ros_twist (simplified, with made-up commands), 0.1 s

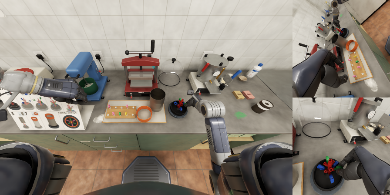R 458 -263 104, 23 33 -92, 79 -61 -2, 0, tips 15 40 125, 17 53 126, 7 44 67, -10 41 60, -22 40 55. L 351 290 291, 24 5 -97, -20 98 0, 12, tips 15 -28 124, 15 -66 125, 7 -43 74, -10 -40 66, -21 -39 59. Base. Head 0 53. Camera 107 1 641, 61 0 -80, 0 -100 0

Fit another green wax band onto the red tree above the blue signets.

right_twist: {linear: {x: 0.005, y: 0.014, z: -0.013}, angular: {x: 0.07, y: -0.03, z: 0.00}}
right_gripper: {position: 0.000}
right_thumb: {thumb_x: 0.000, thumb_y: 0.000, thumb_z: 0.000}
right_index: {index_x: 0.000, index_y: 0.000, index_z: 0.000}
right_middle: {middle_x: 0.000, middle_y: 0.000, middle_z: 0.000}
right_ring: {ring_x: 0.000, ring_y: 0.000, ring_z: 0.000}
right_little: {little_x: 0.000, little_y: 0.000, little_z: 0.000}
left_twist: {linear: {x: 0.000, y: 0.000, z: 0.000}, angular: {x: 0.00, y: 0.00, z: 0.00}}
left_gripper: {position: 0.013}
left_thumb: {thumb_x: 0.000, thumb_y: 0.000, thumb_z: 0.000}
left_index: {index_x: 0.000, index_y: 0.000, index_z: 0.000}
left_middle: {middle_x: 0.000, middle_y: 0.000, middle_z: 0.000}
left_ring: {ring_x: 0.000, ring_y: 0.000, ring_z: 0.000}
left_little: {little_x: 0.000, little_y: 0.000, little_z: 0.000}
cmd_vel: {linear: {x: 0.000, y: 0.000}, angular: {z: 0.00}}
head: {pan: 0.00, tilt: 0.00}
